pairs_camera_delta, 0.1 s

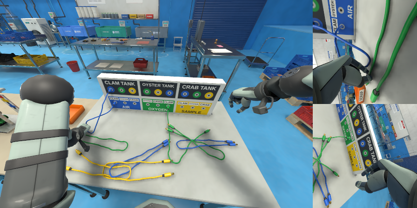R 322 16 424, 19 69 69, -32 -63 71, 10, tips 13 23 105, 13 56 105, 5 37 63, -8 34 55. L -442 182 636, -55 52 66, -20 68 -70, 0, tips 11 -30 104, 14 -45 106, 6 -36 56, -8 -34 51. Base. Head 7 41. Camera 1369, 0 -75 -66

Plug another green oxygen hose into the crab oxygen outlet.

R: position x=+0 y=+0 z=+0 rotation rx=-0.1 ry=+0.0 rz=+0.0 grip=-1 thumb thumb_x=+0 thumb_y=+0 thumb_z=+0 index index_x=+0 index_y=-1 index_z=+1 middle middle_x=+0 middle_y=+0 middle_z=+0 ring ring_x=+0 ring_y=+0 ring_z=+0 | L: position x=+1 y=+2 z=+0 rotation rx=-0.2 ry=+0.0 rz=+0.0 grip=+1 thumb thumb_x=+4 thumb_y=-21 thumb_z=-9 index index_x=+4 index_y=+22 index_z=-10 middle middle_x=+0 middle_y=+0 middle_z=-2 ring ring_x=+0 ring_y=-1 ring_z=-2 | base forward=+0 left=+0 turn_left=+0.0
